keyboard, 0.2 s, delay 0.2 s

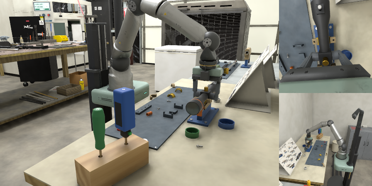R 273 293 890, 0 100 0, 86 0 -51, 78. Base. Camera 378, 0 30 96, 100 2 0

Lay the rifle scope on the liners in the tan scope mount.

> z15
